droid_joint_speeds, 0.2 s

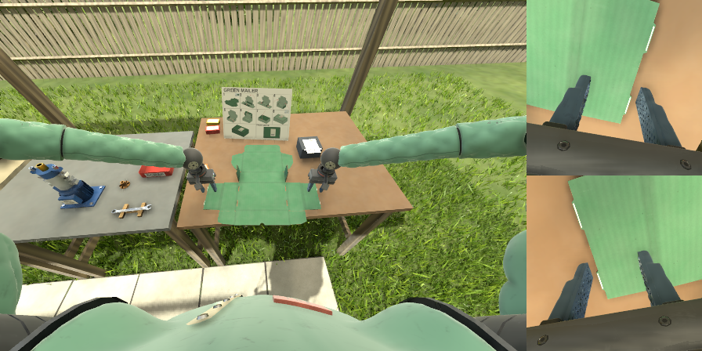R joints 90 51 -125 113 77 -53 66, 644 -249 44, 0 10 -99, 0 99 10, 50. L joints 90 52 -125 113 77 -53 64, 644 263 43, 0 -10 -99, 0 99 -10, 50. Torso joints 851. Base. Head 0 50. Camera 141 1 756, 64 0 -77, 0 -100 0

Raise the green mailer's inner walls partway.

[-0.30, 0.03, 0.21, -0.09, -0.18, -0.07, -0.01, 0.55, -0.16, -0.04, 0.01, -0.09, -0.13, 0.07, 0.03, 0.55, 0.000, 0.000, 0.000, 0.00, 0.00, 0.00]
